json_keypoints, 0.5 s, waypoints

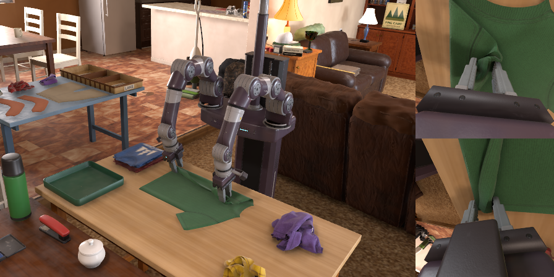R 374 -146 826, -34 0 -94, 94 -1 -34, 33. L 442 169 827, -21 0 -98, 98 -2 -21, 33. Base. Camera 1662 901 1711, -76 -52 -40, -58 81 5
{"right": {"points": [414.8, -146.4, 938.7, 349.0, -145.9, 834.9, 398.8, -146.7, 816.8]}, "left": {"points": [467.0, 168.5, 944.5, 468.0, 168.4, 821.6, 416.3, 169.3, 832.5]}, "base": [0.0, 0.0, 0.000]}

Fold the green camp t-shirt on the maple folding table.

{"right": {"points": [396.2, -146.4, 943.6, 356.3, -145.9, 827.3, 408.9, -146.6, 821.3]}, "left": {"points": [464.3, 166.6, 945.1, 482.8, 166.5, 823.6, 430.2, 167.5, 827.0]}, "base": [0.0, -0.1, 0.000]}
